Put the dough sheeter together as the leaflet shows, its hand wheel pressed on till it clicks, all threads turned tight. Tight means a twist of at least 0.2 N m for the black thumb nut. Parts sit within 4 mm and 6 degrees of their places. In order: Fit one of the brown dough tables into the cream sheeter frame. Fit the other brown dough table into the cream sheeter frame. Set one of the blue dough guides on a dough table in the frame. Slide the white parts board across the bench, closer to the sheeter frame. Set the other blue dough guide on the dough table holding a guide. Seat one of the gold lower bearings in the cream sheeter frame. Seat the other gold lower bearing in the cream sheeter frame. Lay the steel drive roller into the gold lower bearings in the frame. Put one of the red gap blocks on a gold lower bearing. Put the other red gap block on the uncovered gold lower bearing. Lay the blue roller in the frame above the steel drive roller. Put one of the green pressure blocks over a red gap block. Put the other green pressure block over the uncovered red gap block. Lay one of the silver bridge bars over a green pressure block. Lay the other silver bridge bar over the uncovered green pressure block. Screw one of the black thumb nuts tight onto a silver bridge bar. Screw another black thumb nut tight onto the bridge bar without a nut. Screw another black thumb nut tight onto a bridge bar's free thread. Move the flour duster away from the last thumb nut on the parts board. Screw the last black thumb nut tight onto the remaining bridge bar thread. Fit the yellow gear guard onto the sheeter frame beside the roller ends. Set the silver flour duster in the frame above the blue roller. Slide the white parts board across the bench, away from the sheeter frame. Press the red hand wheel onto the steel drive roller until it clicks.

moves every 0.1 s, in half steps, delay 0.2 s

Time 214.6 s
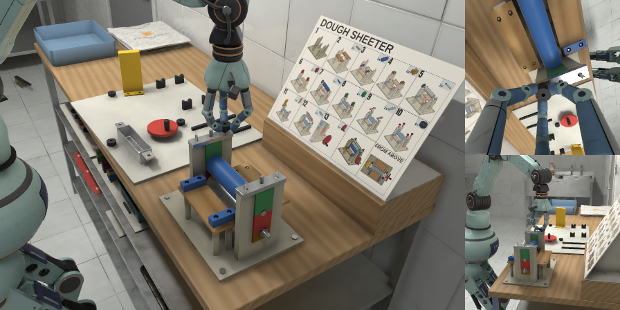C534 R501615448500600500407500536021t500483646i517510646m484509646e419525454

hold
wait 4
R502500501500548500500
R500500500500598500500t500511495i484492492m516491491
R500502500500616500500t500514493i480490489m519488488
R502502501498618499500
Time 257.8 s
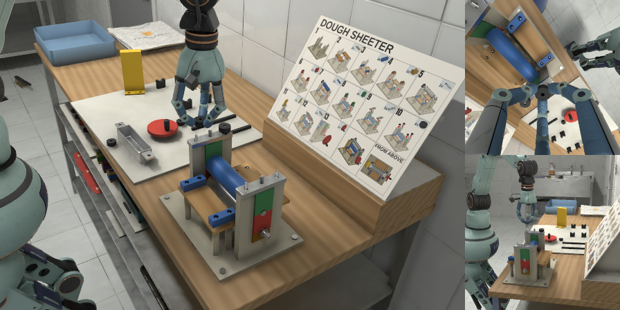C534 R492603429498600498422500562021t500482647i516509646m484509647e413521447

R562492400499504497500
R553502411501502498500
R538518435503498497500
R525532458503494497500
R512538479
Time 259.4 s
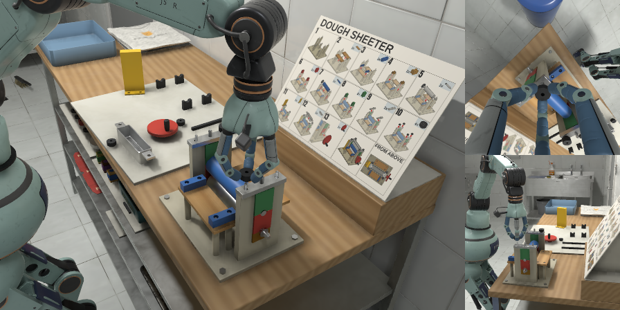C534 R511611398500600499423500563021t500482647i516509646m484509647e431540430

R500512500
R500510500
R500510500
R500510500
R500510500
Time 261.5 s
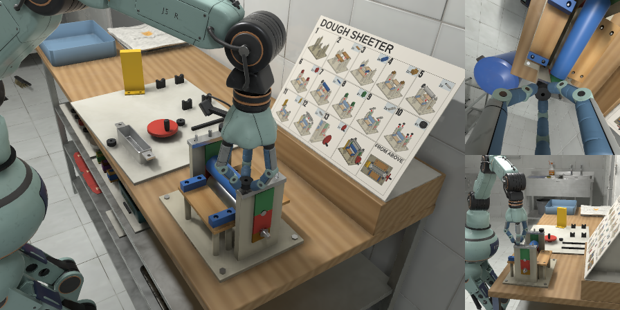C534 R510615398500600500598500522020t500483646i517508646m485509646e431540430

R503502497498620499500i479493490m519488489
R503502497498620499500
R503502497498620499500
R503502497498618499500
R501502496498620499500
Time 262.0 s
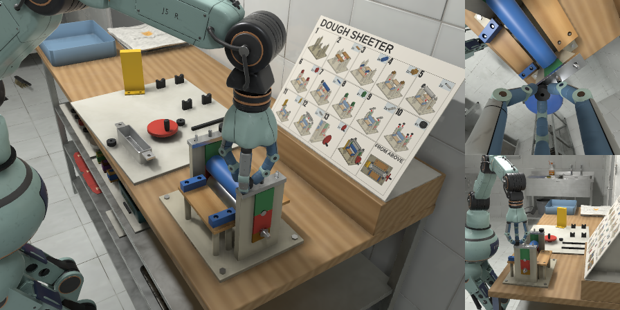C534 R511615398500600500563500423020t500483646i515509646m484508646e431540430

R501502496498620499500i481492490m521489488
R501502496499620502500
R501502496499618502500
R501502498498618499500
R501502498498618499500
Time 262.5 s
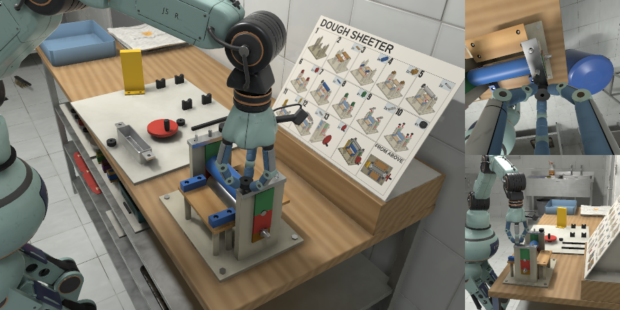C534 R511615398499600500459500409020t500483646i514509646m483508647e432541430

R501502498497620501500
R501502498497618501500i482491489m522489487
R500502500498610499500
R500502500500570500500
R500502500500526500500
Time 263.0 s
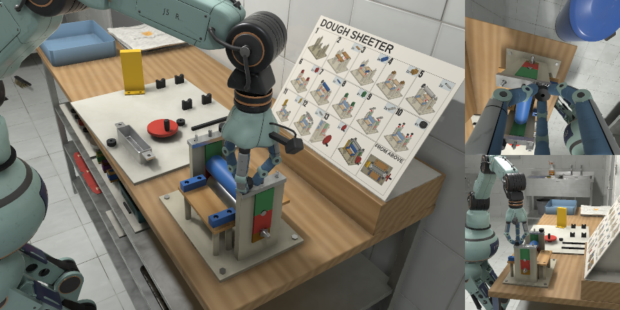C534 R511615398500600500400500505020t500484646i515510646m483509647e431540430

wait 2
Rt499511494i486492492m517491491
Rt500504499i495497498m506497498
Rt500499500i501501500m499500500
Rt500497500i502502500m497502500
Rt500496500i503502500m497502500
hold
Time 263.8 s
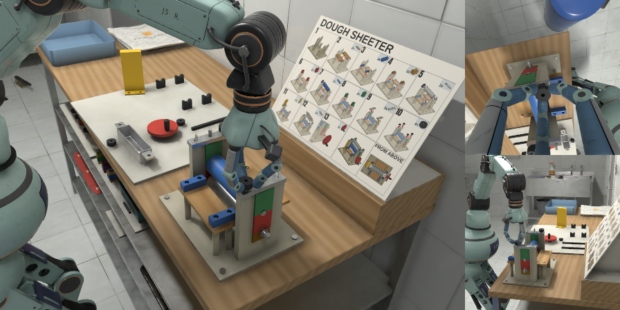C534 R511615398500600500401500517023t500482646i517511646m482510647e431540430

Rt500498500i501500500
Rt500499500i501500500
R500498500500492500500t500499500
R500490500500450500500t500499500
R500484500500406500500t500499500
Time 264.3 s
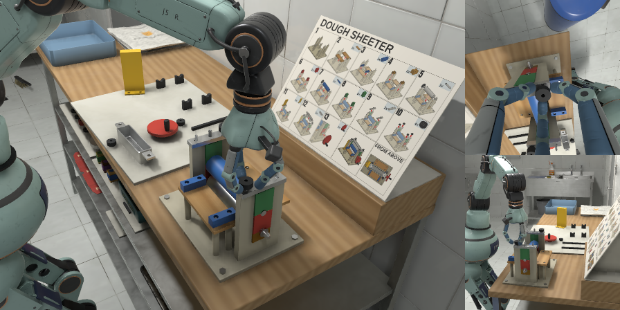C534 R511615398500600500401500514029t500478646i519512646m480512647e431540430

R500488500502386501500
R500496500502380501500
R501500498502382501500
R500500500503382499500
R500500500503382499500
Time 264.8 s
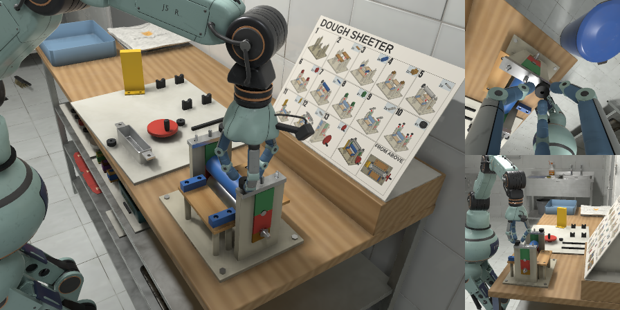C534 R511613397499600500444500417030t500477646i519512646m480512647e431540430

R500500500501380498500
R500500500500380500500
R500500500502382501500
R500502500502382501500
R500500500503382499500
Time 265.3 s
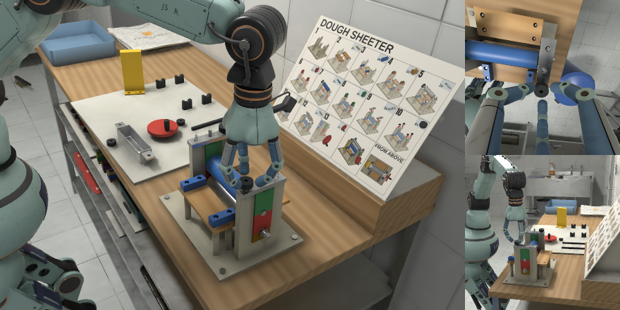C534 R511613398500600500540500408030t500477646i519512646m480512647e431540430

R500500500503382499500
R500500500500382500500
R500500500500380500500
R500500500500382500500
R500500500502382501500
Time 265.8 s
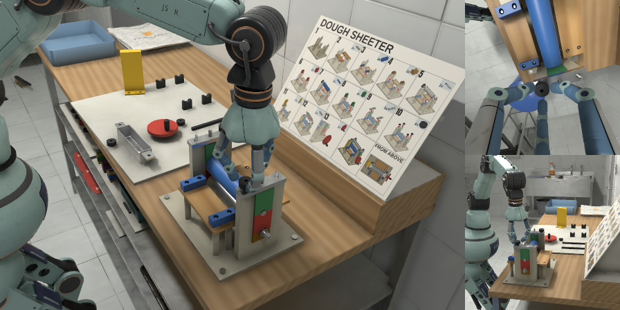C534 R511613398500600500600500496030t500477646i519512646m480512647e431540430

R500500500502382501500
R500500500503382499500
R500500500501380498500
R500500500500382500500
R500500500500382500500
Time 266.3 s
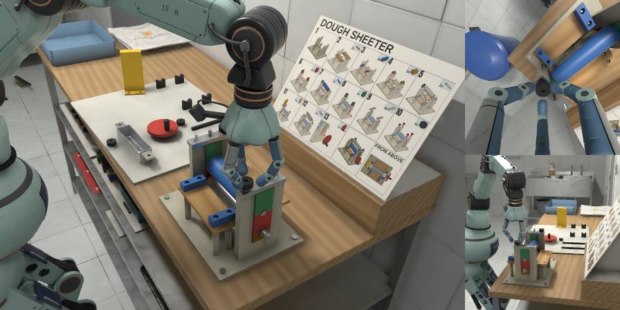C534 R511613397500600500548500588030t500477646i519512646m480512647e431540430

R500500500502382501500
R500502500502382501500
R500510500501382498500
R500514500501388498500t500505500i497497500m505497499
R500510500500432500500
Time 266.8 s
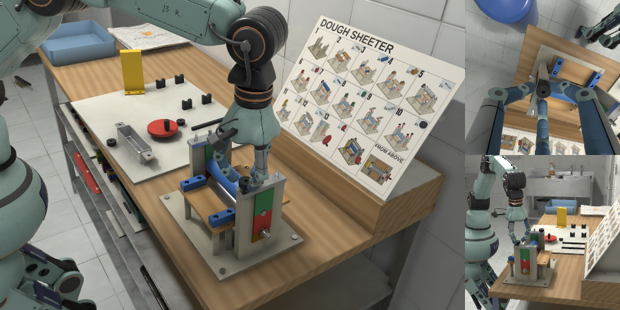C534 R511614397500600500442500582030t500477646i519512646m480512647e431540430

R500504500500476500500i496497500
Rt500505500i500500501m500500499
Rt500501499i499499499m502499499
Rt500506497i491495496m510495496
Rt500512494i483490491m517491492
R500500500t500515492i479488488m521488488
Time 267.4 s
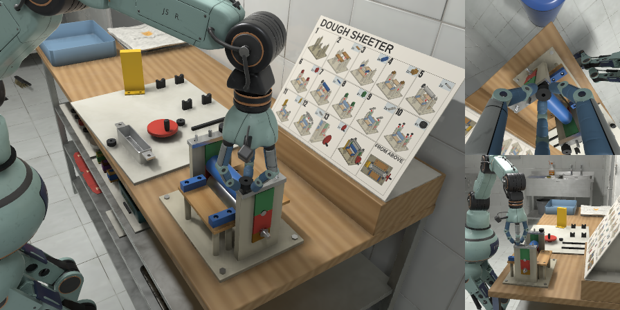C534 R511615398500600500420500560021t500483646i517510646m483509646e431540430

R500500500500508500500i480489488m520489488
R500500500500550500500m520490489
R500500500500594500500t500514493
R500500500500614500500
R500500500497616501500
R500500500497618501500
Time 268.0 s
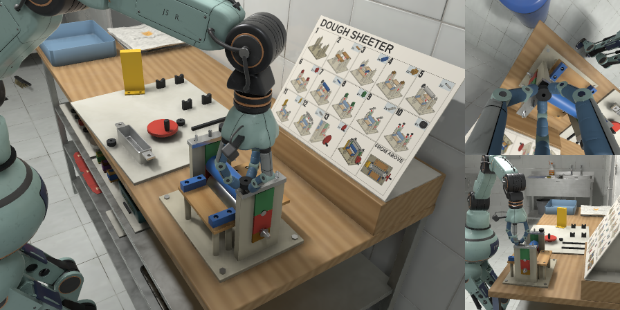C534 R511615398500600500457500590019t500484646i517509646m484509646e431540430

R502500501500618500500
R502500501500620500500
R502500501497618501500
R502500501497618501500
R502500501498618499500i478491488m517490490
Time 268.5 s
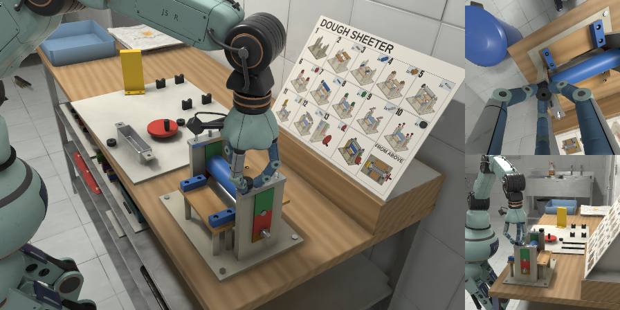C534 R511615397500600500562500579019t500483646i517508646m485509646e432541430

R504500501498620499500
R504500501500620500500
R504500500500616500500
R504500500498618499500
R504500500498620499500
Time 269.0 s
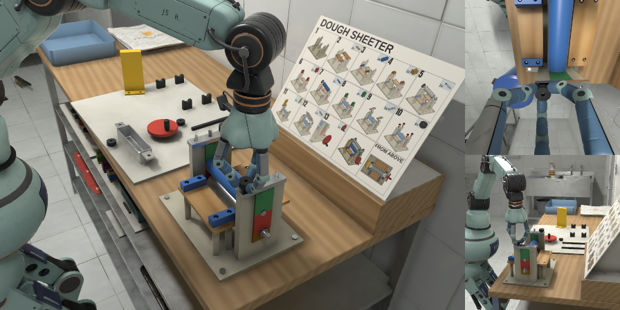C534 R510615398499600500598501480020t500482646i517508646m485507646e432541430

R504500500498618499500
R505500498498618499500i480492489m519493490
R503500497498618499500
R503500497498620499500
R503500497497618501500
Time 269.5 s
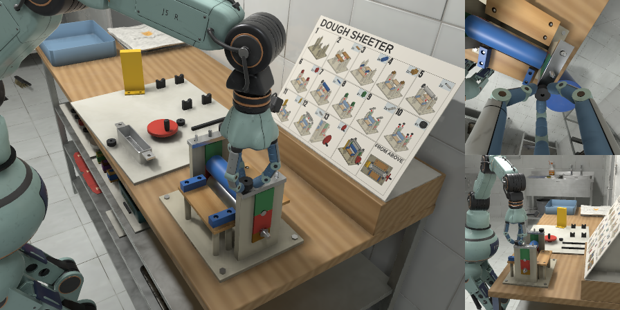C534 R511615398500600500513500401020t500482646i516508646m484507646e431540430

R503500497497620501500
R503500497498618499500
R501500496498618499500
R501500496498618499500i482490489m521492489
R501500496498620499500
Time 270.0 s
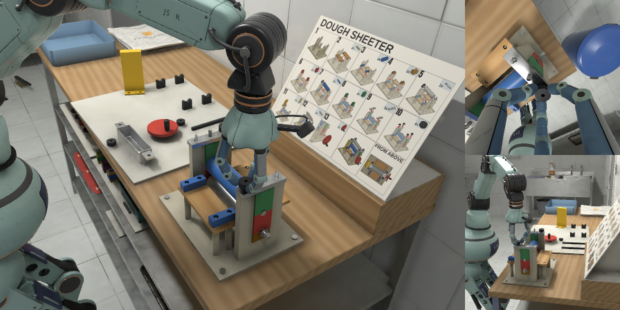C534 R511615398500600500424500435020t500483646i515509646m483508646e432541430

R501500498498610499500
R501500498500570500500
hold
R499500497499504502500i480489488
hold
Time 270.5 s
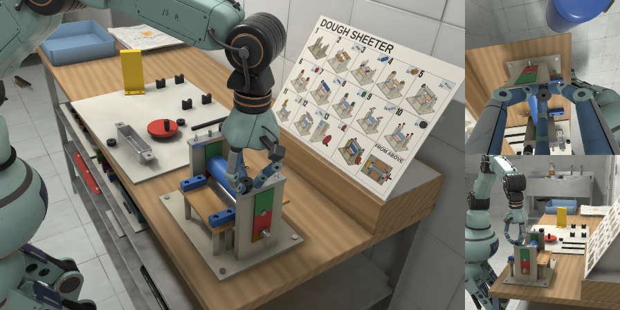C534 R511615398500600500401500516020t500484646i516509646m484509646e431540430

hold
Rt500511495i485492492m516493492
Rt500504499i495497498m506498498
Rt500499500i501500500m499500500
Rt500497500i503502500m497502500
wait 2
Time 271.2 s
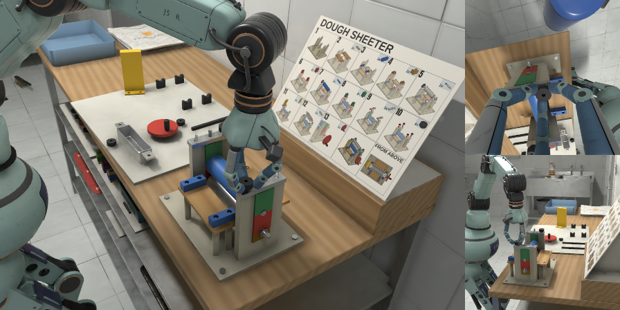C534 R511615398500600500401500516024t500481646i518510646m482510647e432541430

Rt500499500
hold
R500498500500492500500i499500500
R500492500501450498500
R500484500501406498500
R500488500500386500500
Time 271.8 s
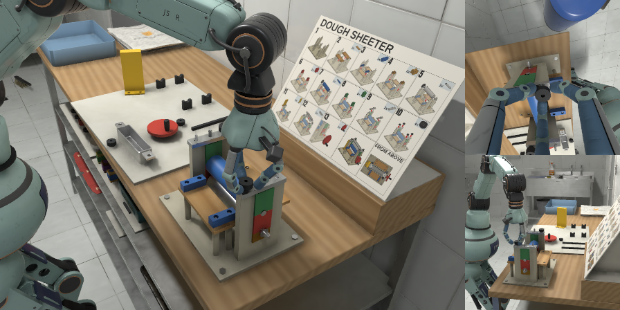C534 R511615398500600500400500509027t500480646i519511646m480511646e431540430

R500496500502382501500t500499500
R500500500502380501500t500498500i501500500
R500500500503382499500
R500500500503382499500
R500500500500380500500
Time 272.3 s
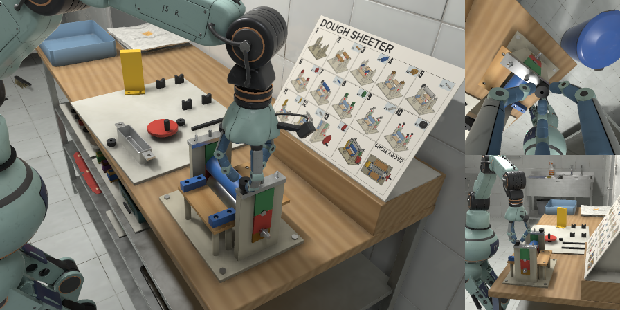C534 R511613397500600500444500417028t500478646i519511646m480511646e431540430

R500500500500382500500t500499500
R500500500502380501500
R500500500502382501500
R500500500503380499500
R500500500503380499500
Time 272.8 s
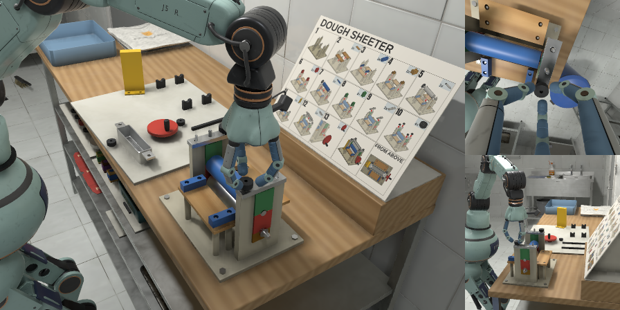C534 R511613397500600500559500419029t500477646i520511646m480511646e431540430

R500500500500382500500
R500500500500382500500
R500500500502380501500
R500500500502380501500
R500500500501380498500
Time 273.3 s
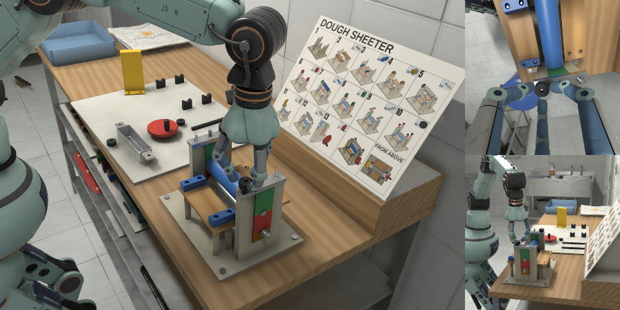C534 R511613398500600500598500517029t500477646i520511646m480511646e431540430

R500500500501382498500
R500500500500384500500
R500500500502382501500
R500500500502380501500
R500500500500380500500
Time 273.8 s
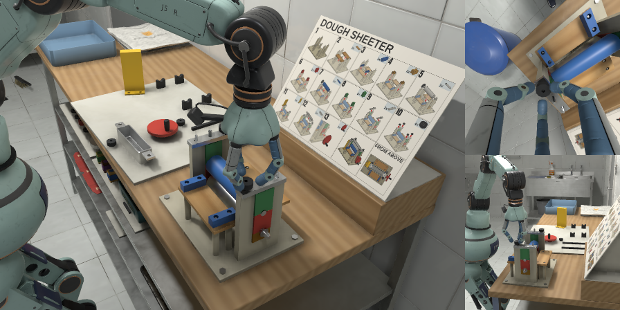C534 R511613397500600500539500592029t500477646i520511646m480511646e431540430

R500502500501382498500
R500508500503382499500
R500514500500390500500t500504500i496498500m504498500
R500512500500430500500
R500504500500476500500t500504500m501499500
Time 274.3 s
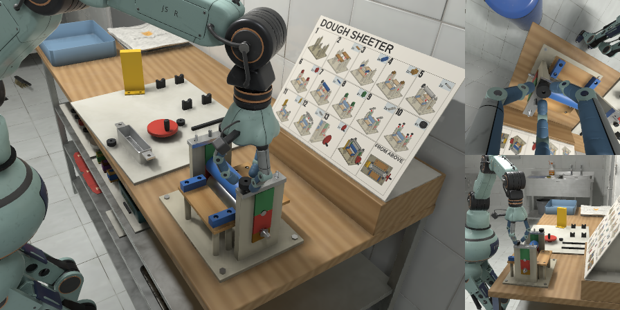C534 R511614397500600500434500575029t500477646i520511646m480511646e431540430

Rt500504500i501500500m499501500
Rt500504501
Rt500504501
Rt500502499i494497498m507496498
Rt500507495i486492494m515491493
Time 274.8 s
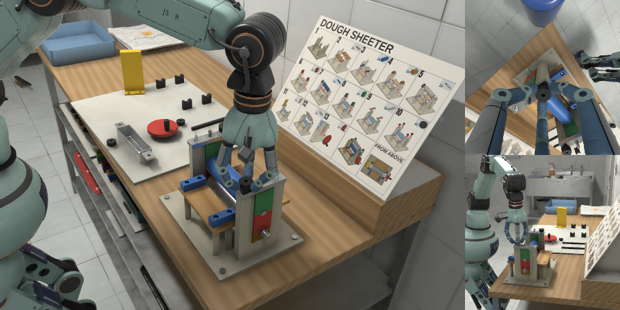C534 R511615397500600500420500560025t500483647i519511647m480511647e432541430

Rt500513492i479488489m521488488
Rt500514492i480489489m521488488
R502500501500508500500
R502500501500550500500i480491489
R500500500498594499500
R500500500498614499500m519488489
R502500501500618500500
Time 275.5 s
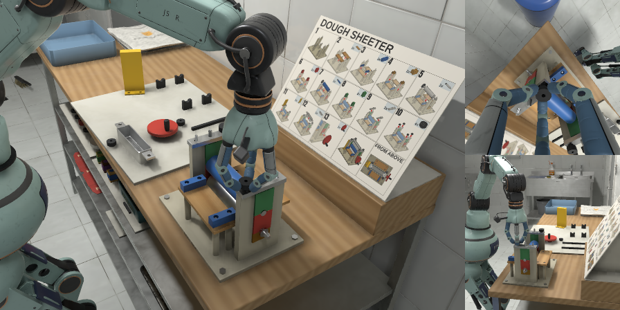C534 R511615397500600500438500578020t500484645i517508646m483510646e431540430

R502500501500620500500
R502500501497620501500
R504500501497618501500
R504500500498618499500i479493489m518488489
R504500500498620499500
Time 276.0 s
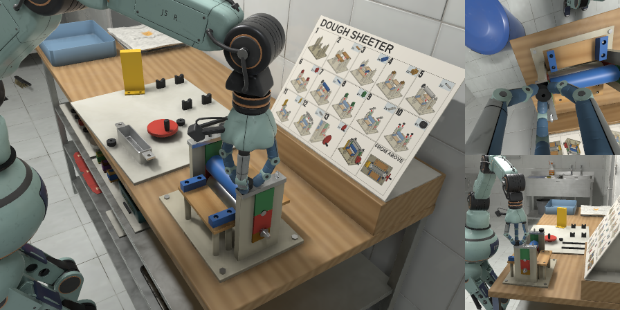C534 R510615398500600500542500591020t500484646i517508646m483509646e431540430

R504500500500618500500
R504500500500620500500
R503500497498620499500
R503500497498620499500
R503500497498618499500
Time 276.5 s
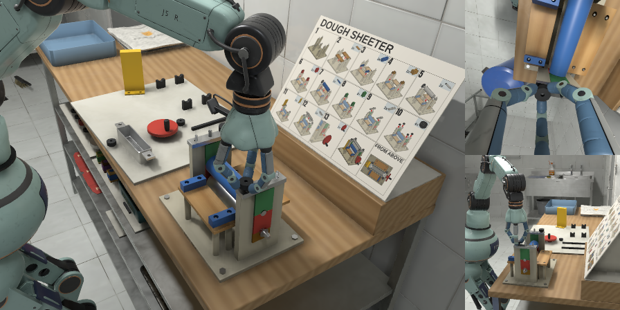C534 R511616398500600500600500501020t500483646i517508646m483508646e431540430

R503500497499620502500
R503500497499620502500
R501500496498620499500
R501500496498618499500i482494491
R501500496498618499500
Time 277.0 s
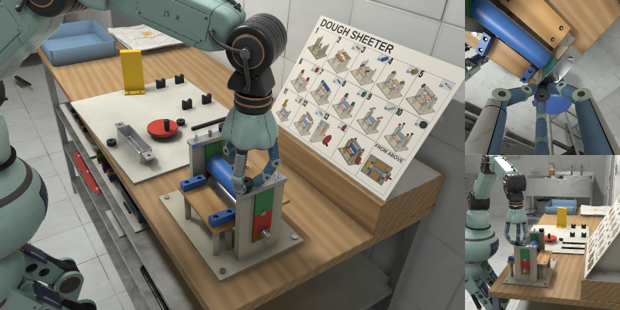C534 R511616398499600500545501411020t500482646i515508645m482507646e432541430

R501500496497618501500
R499500497497620501500t500516492i483492491
R499500497498618499500
R499500497498618499500
R500500500500620500500
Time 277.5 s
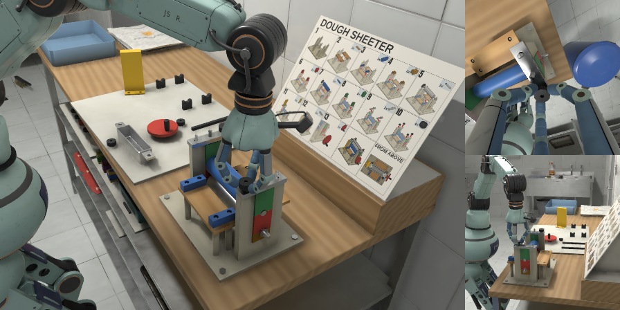C534 R511616398500600500440500420020t500483646i514509645m481507646e432540430

R500500500499618502500
R500500500497610501500
R500500500498570499500i484491491m521491489
hold
R500500500500504500500
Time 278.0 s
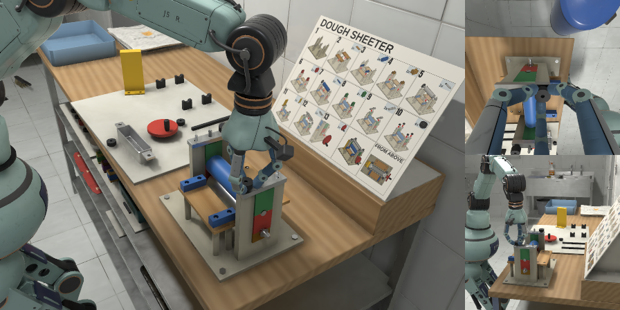C534 R511616397500600500401500511020t500484645i515509646m481508646e431540430

hold
Rt499511495i487493493m516492492
Rt500504498i496497498m506497498
Rt500499500i501500500m499500500
Rt500497500i502501500m498501500
Ri502501500m498501500
hold
R502498501500492500500
R502490501500450500500t500499500m501500500
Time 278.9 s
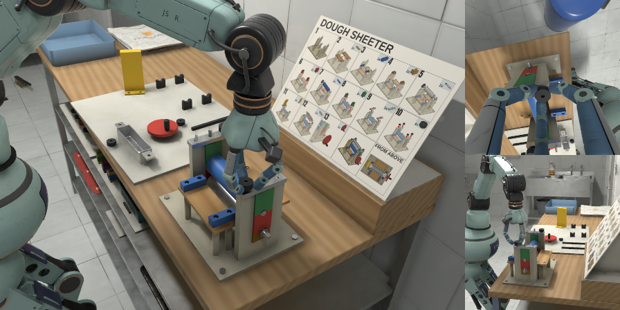C534 R511616397500600500401500515026t500481646i518511646m479509647e431540430

R500484500502406501500t500498500i501501500m501501500
R500488500502386501500t500497501i502501500
R500496500502382501500m501502500
R500500500501380498500t500498501
R500500500501380498500
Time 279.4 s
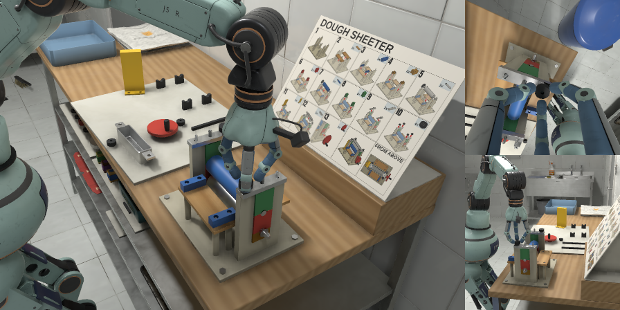C534 R511613398499600500420499440029t500478646i519512646m480511647e432541430

R498500499502384501500
R500500500502382501500
R500500500502382501500
R499500502503380499500
R500500500503384499500
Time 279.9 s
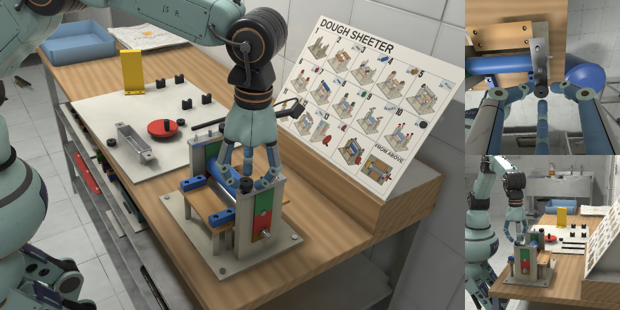C534 R511613397500600500519500402030t500477647i520512646m480512647e431540430

R500500500500382500500
R500500500500380500500
R500500500502380501500
R500500500502382501500
R500500500502382501500
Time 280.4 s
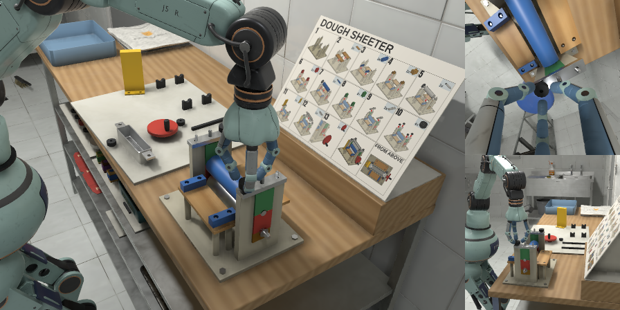C534 R511613398500600500596500474030t500477647i520512646m480512647e431540430

R500500500501382498500
R500500500501382498500
R500500500502382501500
R500500500502380501500
R500500500500380500500
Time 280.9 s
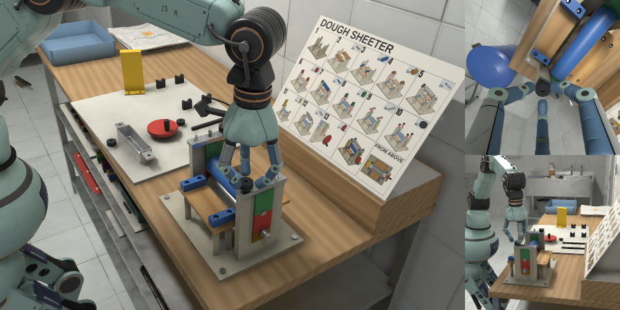C534 R511613398500600500567500574030t500477647i520512646m480512647e431540430

R500500500501382498500
R500500500502382501500
R500502500500382500500
R500508500501382498500
R500514500503388499500t500505500i497498501m504498500
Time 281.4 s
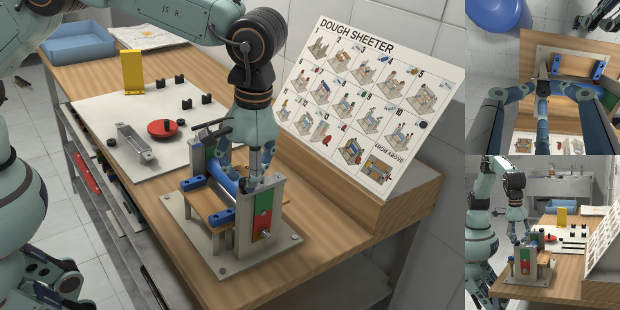C534 R511614397500600500462500593030t500477647i520512646m480512647e431540430

R500512500500432500500
R500504500500476500500t500505500i496498500m504497500
R500500500t500505500i495497500m500499500
Rt500503499i495497498m504498498
Rt500509496i488493494m512494494
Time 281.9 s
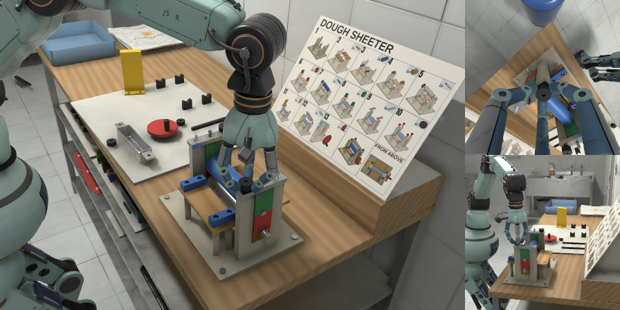C534 R511615398500600500420500560023t500482647i517510647m482510647e432541430

Rt500511494i485491491m516491492
hold
R500500500500508500500
R500500500498550499500m515493493
R500500500498594499500
R500498500500612500500t500511494i484492491m515492492
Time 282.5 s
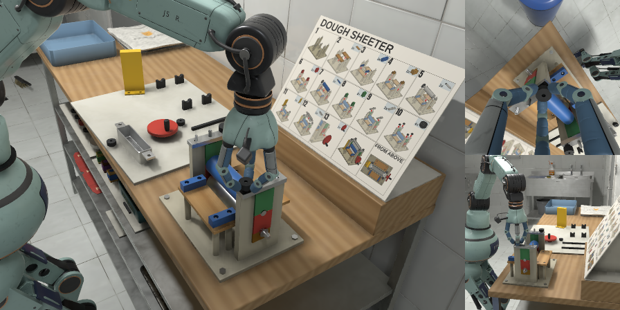C534 R511616398500600500431500573020t500483646i517509647m484509646e432540430

R500500500499618502500t500513494i481491490m516490491
R500500500499618502500t500514492i479491488m517489489
R502498501498618499500t500515493i478490488m518488489
R502498501498620499500t500515492
R502498501498620499500i478491488
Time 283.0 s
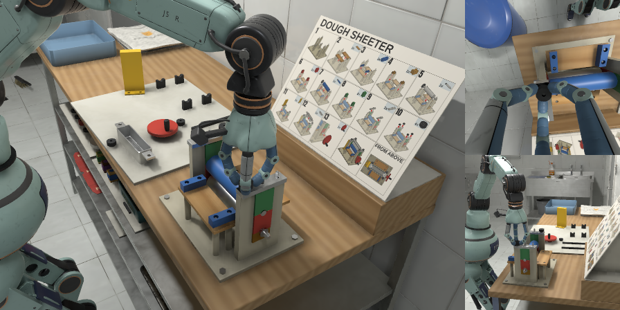C534 R511616397500600500532500595020t500483646i517509647m485509646e431540430

R502500501500618500500
R504500501500618500500
R504498501499618502500t500516492m517491490
R504498501497620501500
R504500500498620499500
